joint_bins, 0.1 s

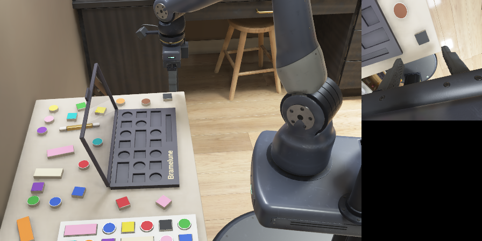R joints 29 27 96 0 58 -36, 411 -195 74, -1 0 -100, 13 -99 0, 73. Torso joints 409. Base. Camera 252 829 781, 10 -76 -64, -99 -13 -1

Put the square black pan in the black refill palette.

128 133 126 129 124 124 85 128 128 128 128
